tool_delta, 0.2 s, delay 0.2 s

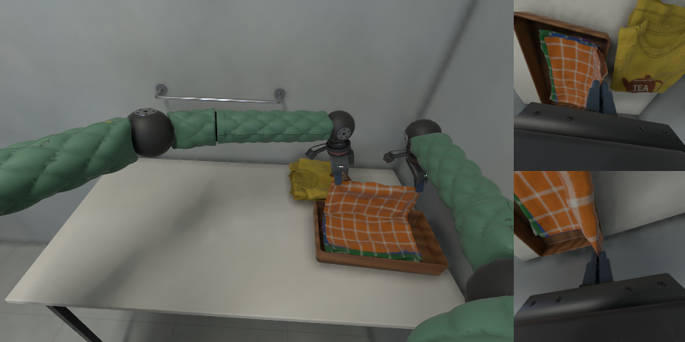R 535 566 610, 34 94 -1, 11 -3 99, 3. L 280 566 639, 21 98 1, 12 -3 99, 3. Base. Camera 745, 1 64 77, 100 -2 0

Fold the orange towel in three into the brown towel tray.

R501494504498500501503 L500495504499500499503
